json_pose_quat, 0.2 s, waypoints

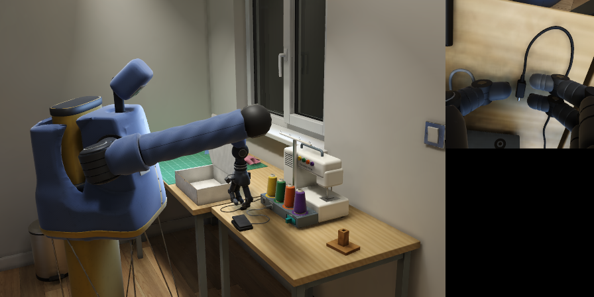R 477 296 27, -1 0 -100, -67 75 1, 22, tips 0 -23 159, 15 22 160, -15 21 160. Camera 835 -1646 858, -21 94 -27, 98 21 -4
{"arm": {"position": [0.477, 0.296, 0.027], "rotation": [0.002, 0.356, -0.934, -0.002], "gripper": 0.022, "thumb": [0.000, -0.023, 0.159], "index": [0.015, 0.022, 0.160], "middle": [-0.015, 0.021, 0.160]}}

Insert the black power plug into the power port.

{"arm": {"position": [0.474, 0.297, 0.025], "middle": [-0.015, 0.022, 0.160]}}
